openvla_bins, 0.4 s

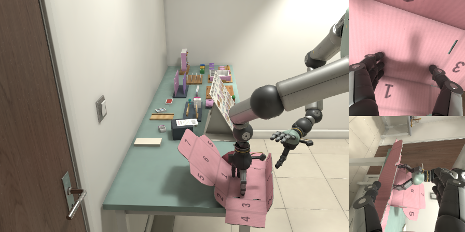R 437 154 1366, -68 45 -58, -15 -86 -49, 119, tips 0 -69 145, 23 68 147, 0 67 147, -23 68 147. L 273 274 1334, 5 91 40, -5 41 -91, 100, tips 0 60 144, 23 -58 146, 0 -58 146, -23 -61 146. Base. Camera 814, -5 -92 -40

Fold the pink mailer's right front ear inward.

131 128 138 130 78 101 240 128 128 128 128 128 128 128 128 128 128 128 128 128 128 128 128 128 128 205 128 128 128 128 128 128 128 129 129 128 131 129 128 128 128
